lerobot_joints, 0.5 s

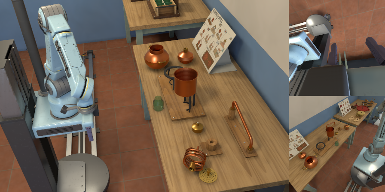R joints 52 13 -18 115 -12 61 -89, 215 -373 294, 0 0 -100, 0 -100 0, 66. Torso joints 491. Base. Camera 335 -1336 1176, 9 78 -62, 99 -15 -6
{"j1.pos": 51.7, "j2.pos": 12.9, "j3.pos": -18.4, "j4.pos": 115.5, "j5.pos": -11.6, "j6.pos": 61.3, "j7.pos": -89.0, "grip.pos": 92, "t1.pos": 490.7, "forward.pos": 0.0, "left.pos": 0.0, "turn_left.pos": 0.0}

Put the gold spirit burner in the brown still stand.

{"j1.pos": 40.2, "j2.pos": 18.6, "j3.pos": -14.0, "j4.pos": 115.9, "j5.pos": -8.4, "j6.pos": 53.8, "j7.pos": -71.7, "grip.pos": 85, "t1.pos": 490.8, "forward.pos": 0.0, "left.pos": 0.0, "turn_left.pos": 0.0}
